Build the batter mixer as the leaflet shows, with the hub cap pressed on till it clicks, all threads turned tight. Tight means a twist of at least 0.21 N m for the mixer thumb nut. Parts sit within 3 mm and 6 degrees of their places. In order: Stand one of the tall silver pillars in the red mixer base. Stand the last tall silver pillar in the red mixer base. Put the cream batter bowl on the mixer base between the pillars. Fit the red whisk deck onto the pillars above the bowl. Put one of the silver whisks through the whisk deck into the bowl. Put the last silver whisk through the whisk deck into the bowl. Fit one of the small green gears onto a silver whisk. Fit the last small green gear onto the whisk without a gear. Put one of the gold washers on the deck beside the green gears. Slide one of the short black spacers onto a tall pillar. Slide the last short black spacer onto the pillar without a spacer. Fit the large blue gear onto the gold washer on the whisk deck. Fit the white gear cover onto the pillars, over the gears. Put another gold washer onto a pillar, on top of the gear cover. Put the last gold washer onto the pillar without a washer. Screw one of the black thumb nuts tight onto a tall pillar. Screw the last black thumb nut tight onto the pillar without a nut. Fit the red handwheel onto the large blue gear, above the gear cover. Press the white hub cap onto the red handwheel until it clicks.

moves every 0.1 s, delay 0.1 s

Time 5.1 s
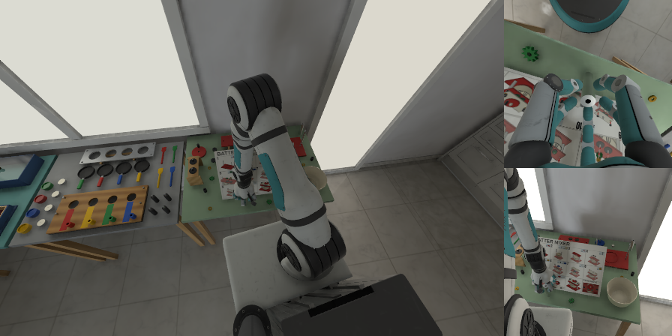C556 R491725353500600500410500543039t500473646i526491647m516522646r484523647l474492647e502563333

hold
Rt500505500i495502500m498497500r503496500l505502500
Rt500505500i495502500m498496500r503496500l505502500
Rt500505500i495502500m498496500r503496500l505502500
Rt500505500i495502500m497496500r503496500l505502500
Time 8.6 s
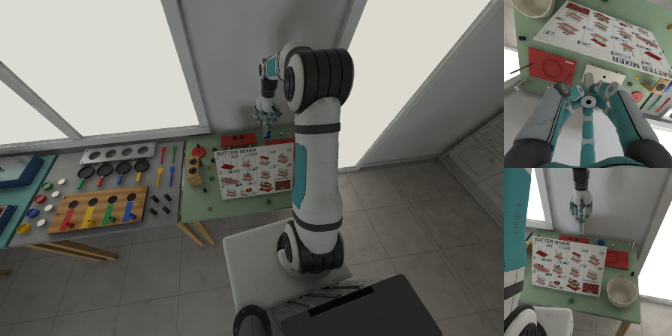C556 R519652423500600500413500550018t500485646i516495647m510514646r490514647l485496647e530550330

R521505549
R520510546501501500500
R517517540
R515523534501501500500
R511530525m490484489l518503490
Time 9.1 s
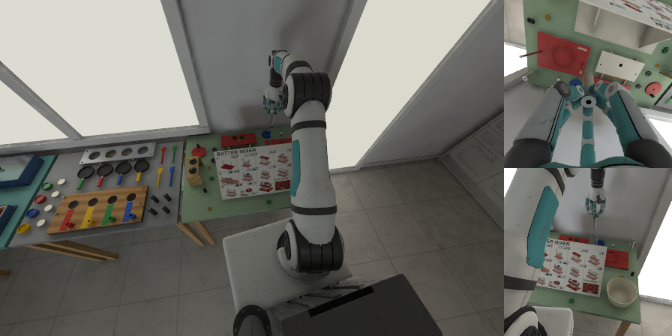C556 R529660446500600499414500552018t500485646i516495647m510514646r490514647l485496647e533572348

R508535517501501500500
R504533509
R502526503
R500514500
R500505499
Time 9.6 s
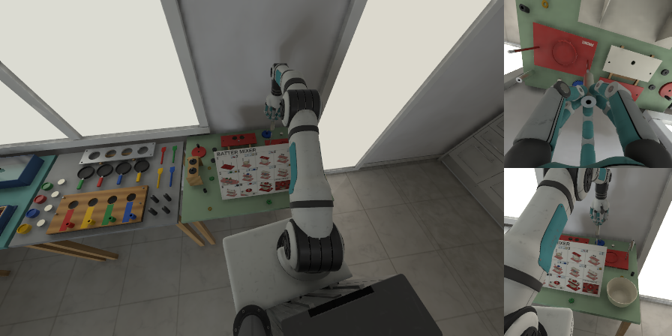C556 R531675452500600499415500553018t500485646i516495647m511514646r490514647l485496647e534584353

hold
hold
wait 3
R500498498
R499498497
hold
